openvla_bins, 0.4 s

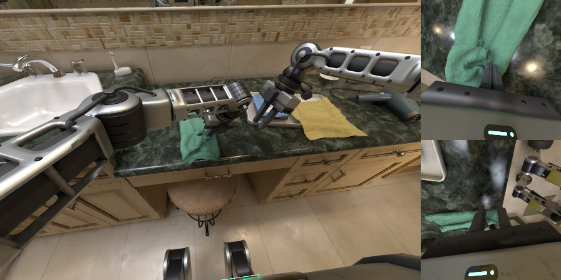R 167 -60 491, -38 72 59, 34 70 -63, 25. L -4 -26 565, -39 44 81, 89 -4 45, 1. Base. Head -6 48. Camera 434, 0 -67 -74

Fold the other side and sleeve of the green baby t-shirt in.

128 128 128 128 128 128 58 129 127 127 128 128 127 27 128 128 128 128 128
